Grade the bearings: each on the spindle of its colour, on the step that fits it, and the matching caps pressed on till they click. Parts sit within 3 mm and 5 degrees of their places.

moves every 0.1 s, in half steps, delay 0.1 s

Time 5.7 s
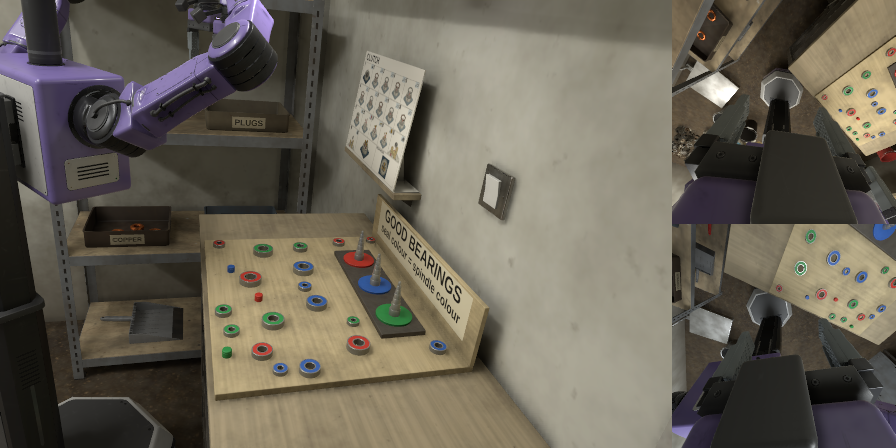C523 R447540541500600500578500438094e465515465 L413537609500600500579500438094e332494590

hold
R498502499
R503518499500504500500
R508540498500508500470
R517574497500514500500
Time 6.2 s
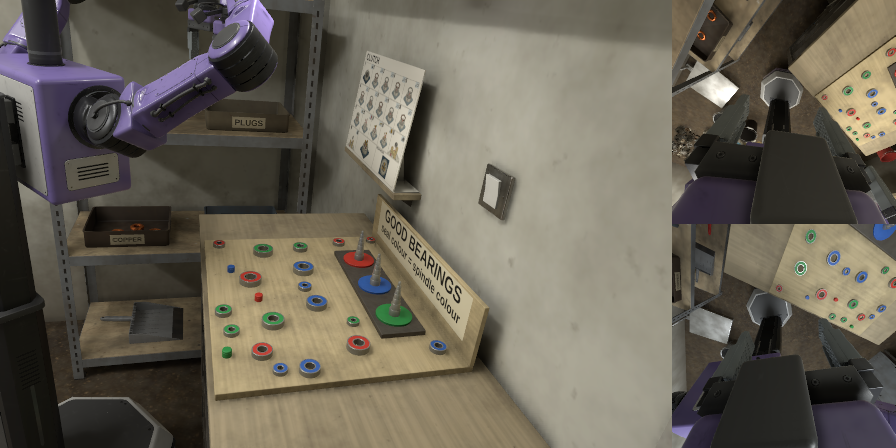C523 R447540541500600500578500438094e465516464 L413537609500600500579500438094e332494590

R525600495500520500500
R529620493500522500500e529568479
R529624493500524500500e527572477
R529626493500522500500
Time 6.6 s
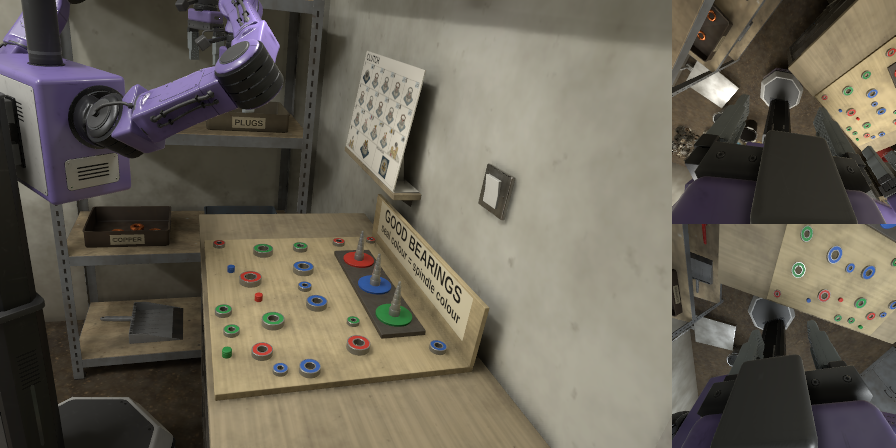C523 R450556540500600500571500430064e469524461 L413537609500600500579500438094e332494590

R529626493500522500500
R529626493500522500500
R528626495500522500500
R529626493501524498500
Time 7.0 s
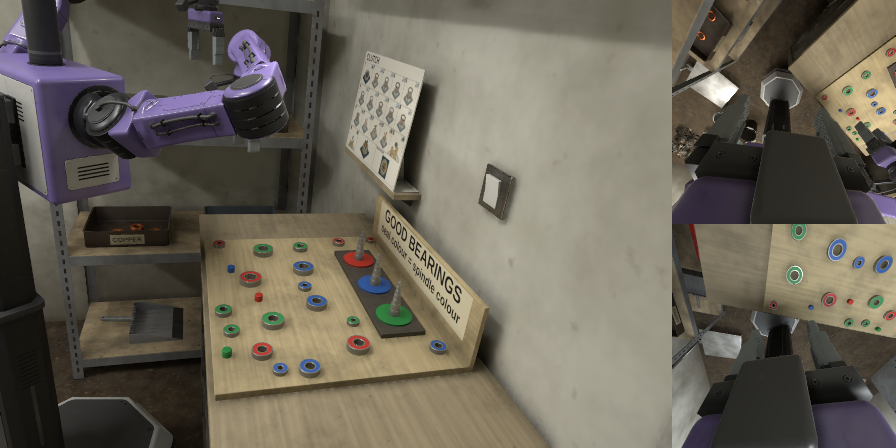C523 R455579539500600499561500421064e472535458 L413537609500600500579500438094e332494590

R529626493501522498500
R529626493501524498500
R528624495500522500500e504542493
R528626495500522500500
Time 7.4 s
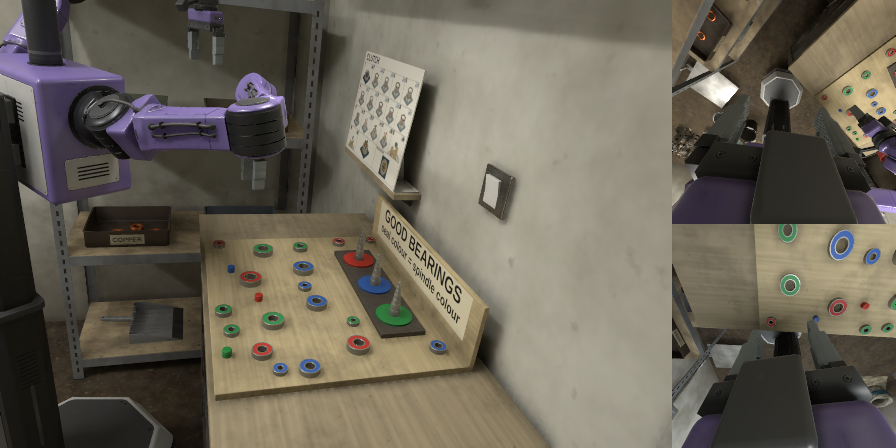C523 R461601538500600500549500413064e473543455 L413537609500600500579500438094e332494590

R529626493501522498500
R529624493501524498500
R528618495503524499500
R522598496502520501500
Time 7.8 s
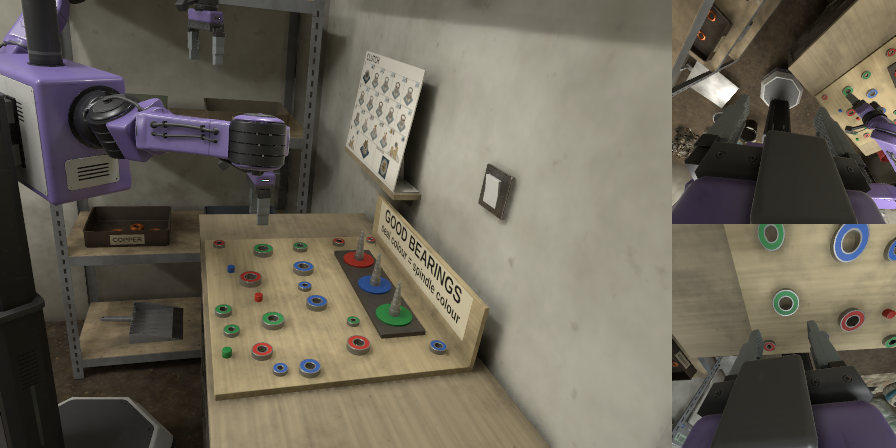C523 R465623536500600499537499407064e474549455 L413537609500600500579500438094e332494590

R516574498501514498500
R510540500501508498500
R504518501
hold
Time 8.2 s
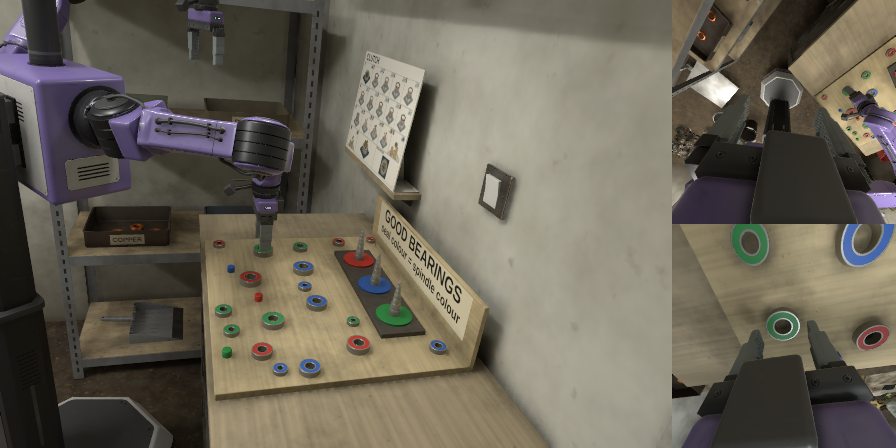C523 R469638536500600500528500404064e475551458 L413537609500600500579500438094e332494590

hold
hold
R499514502
R499528504
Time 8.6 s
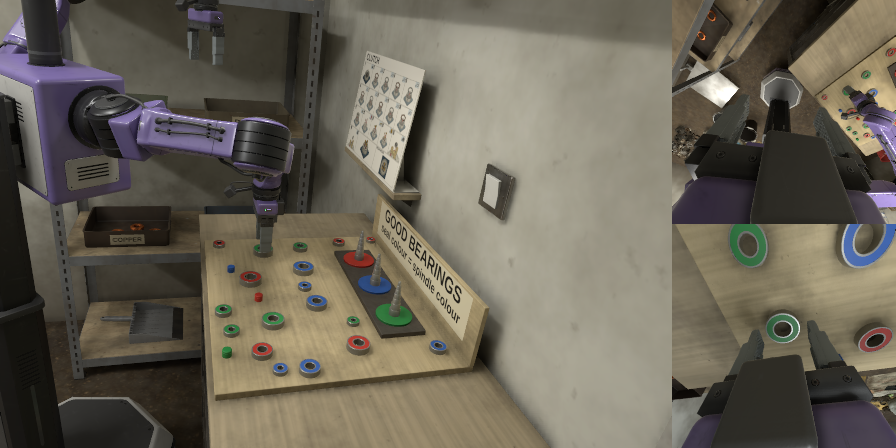C523 R469638536500600500527500404064e475551458 L413537609500600500579500438094e332494590

R498534503
R501526503
R500514500
hold
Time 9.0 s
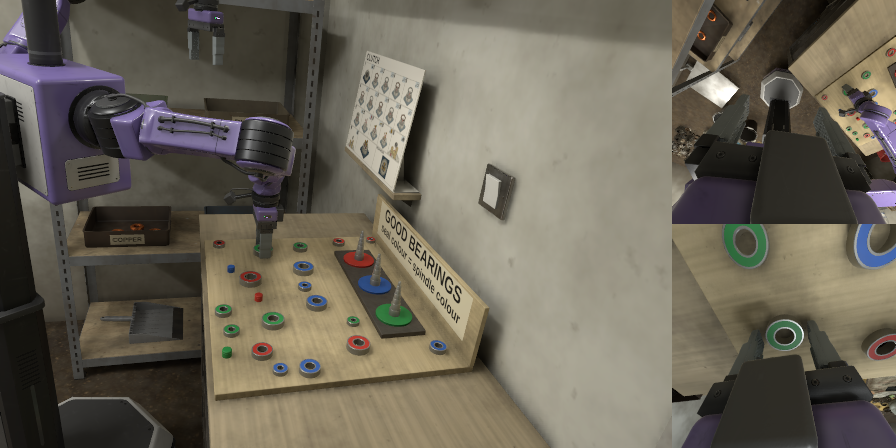C523 R469644536500600500527500404064e476552461 L413537609500600500579500438094e332494590

hold
R500500500500500500476
hold
R500500500
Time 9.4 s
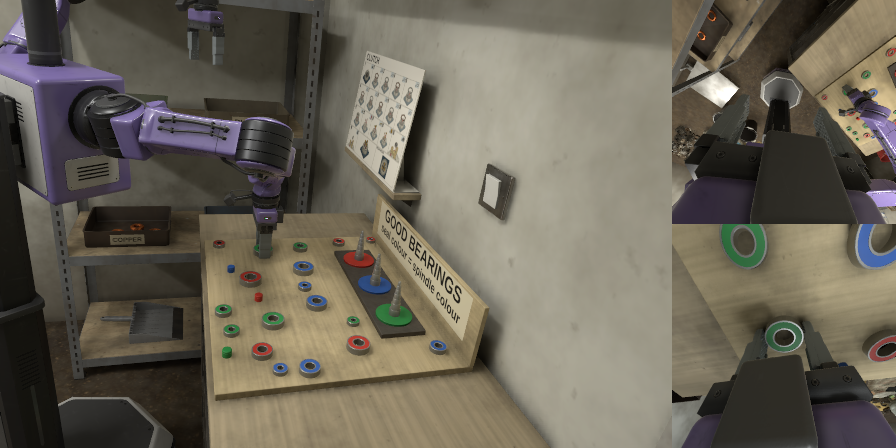C523 R469644536500600500527500404051e476552461 L413537609500600500579500438094e332494590

hold
R500498500
R506486494
R519470486
R541450468
R562440450 L498498499
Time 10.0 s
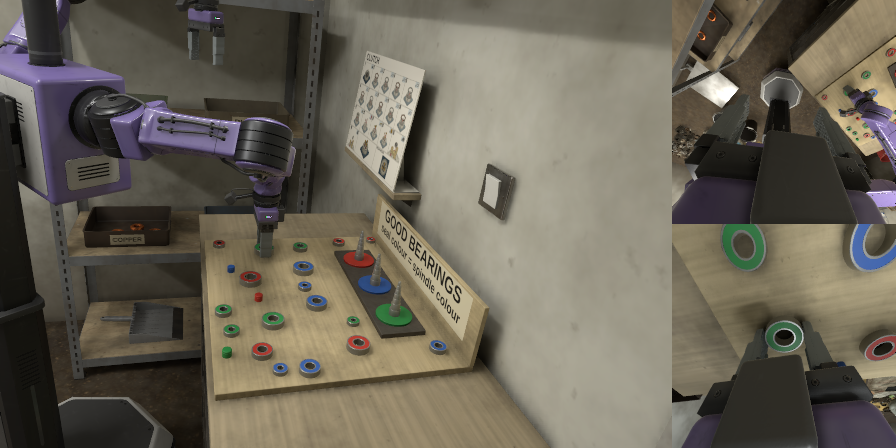C523 R470642535500600500527500404052e476552459 L413537609500600500579500438094e332494590

R580438436
R587444428
R593448427
R594452426
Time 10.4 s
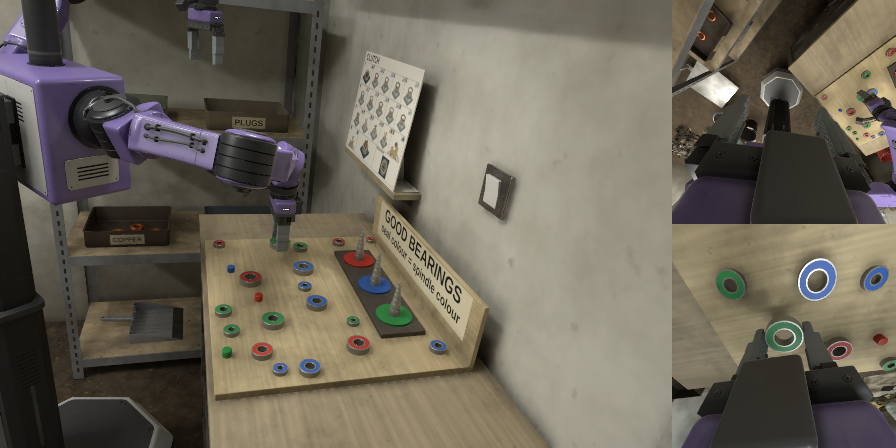C523 R482632526500600501527501404052e470555445 L413537609500600500579500438094e332494590

R595454427
R595458424
R598460423
R598464423
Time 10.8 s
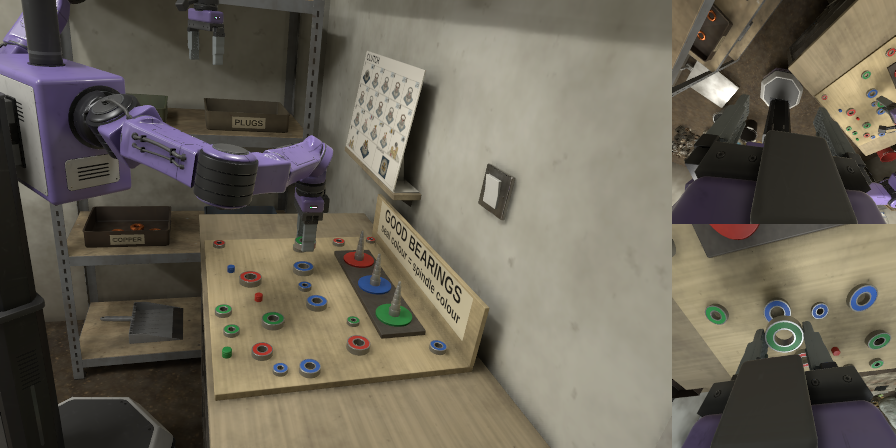C523 R498624513500600501527501404052e464559437 L413537609500600500579500438094e332494590

R598466423
R598468423
R599472422
R599476422
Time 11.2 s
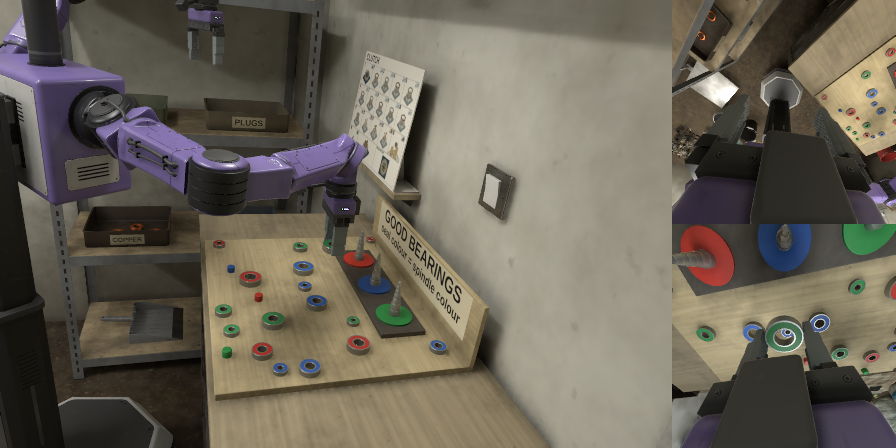C523 R515618500500600501527501404052e462561434 L413537609500600500579500438094e332494590

R601482421
R601486421
R600496423
R595504427
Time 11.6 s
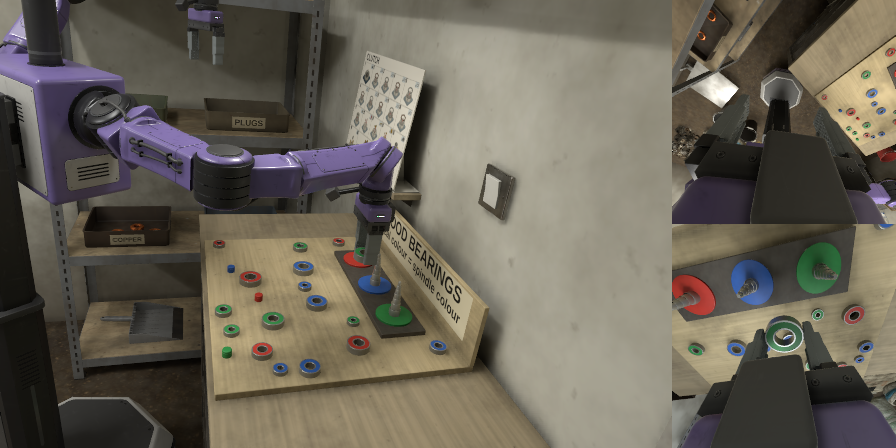C523 R532615486499600500527501404052e464559437 L413537609500600500579500438094e332494590

R577512439
R558514457
R531512475
hold
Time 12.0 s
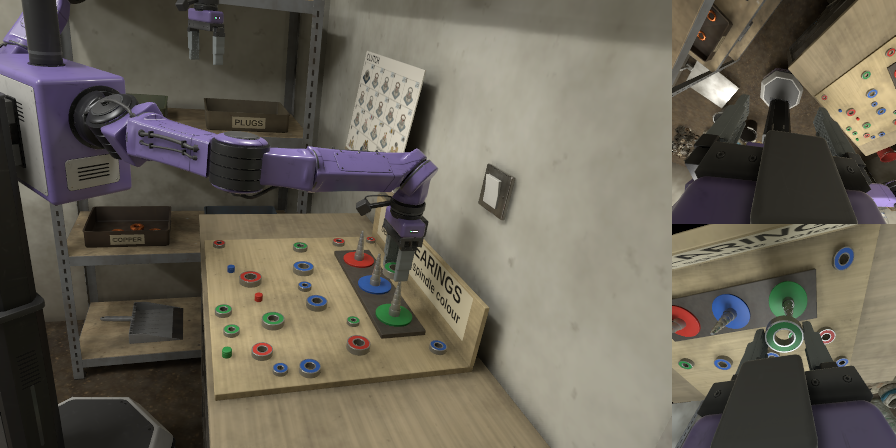C523 R547617474499600500527501404052e469554444 L413537609500600500579500438094e332494590

hold
hold
hold
hold
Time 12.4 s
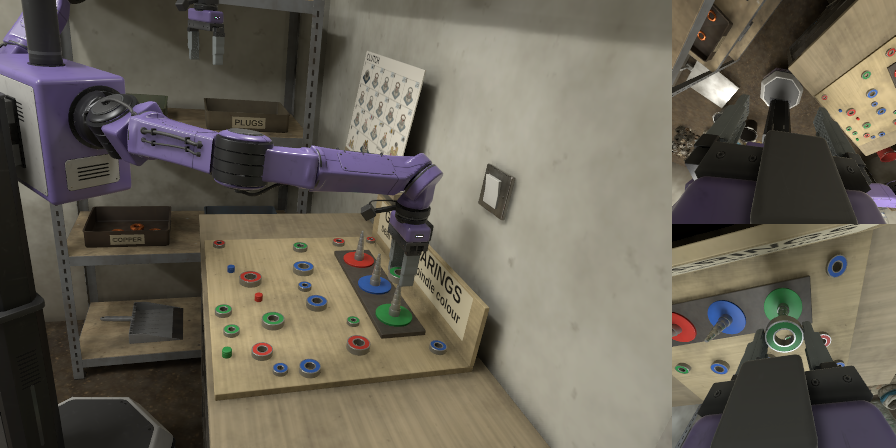C523 R548617473500600500527500404052e470554445 L413537609500600500579500438094e332494590

R501520503
R502544504
R501574503
R502590501
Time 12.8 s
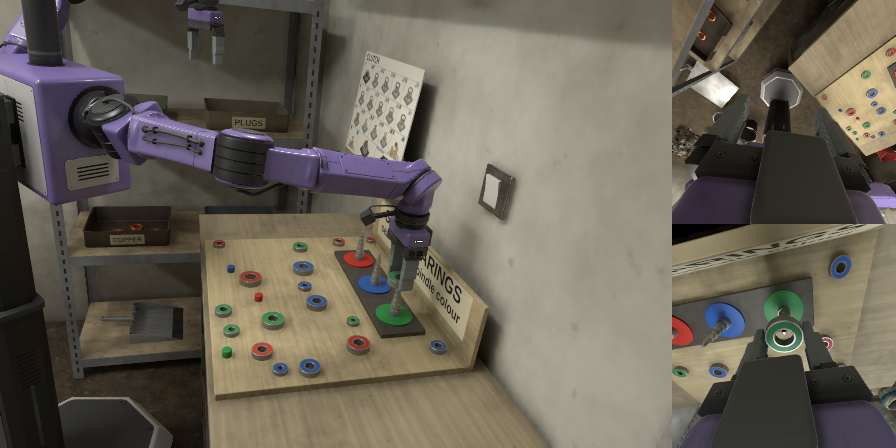C523 R549622474500600500527500404052e470554446 L413537609500600500579500438094e332494590

R500584500
R500568500
R498548499
R498536499
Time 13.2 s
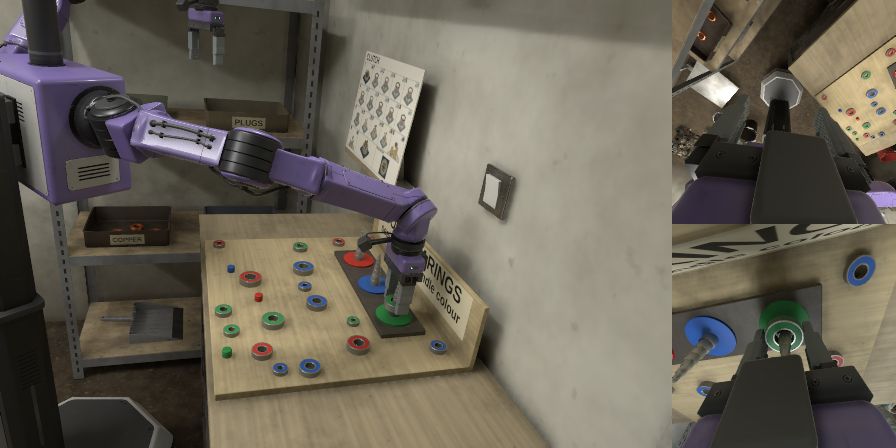C523 R549636474500600500527500404052e472554450 L413537609500600500579500438094e332494590

R500522500
hold
hold
hold
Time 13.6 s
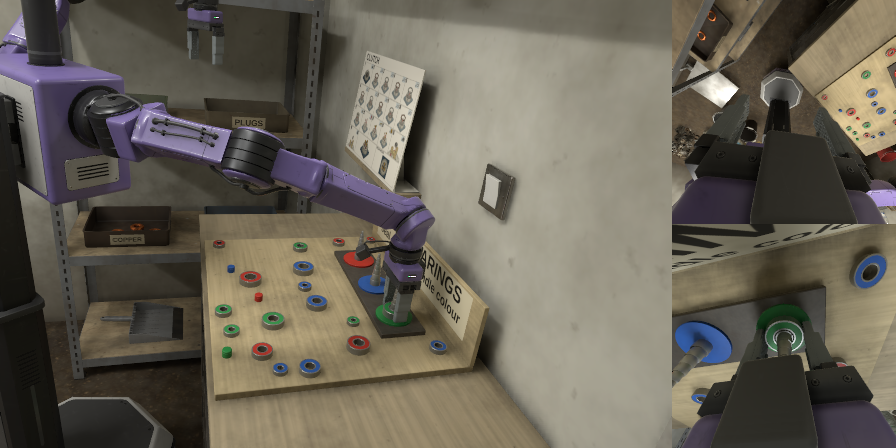C523 R549640473500600500527500404052e473555452 L413537609500600500579500438094e332494590

R500504500500500500513
hold
hold
hold
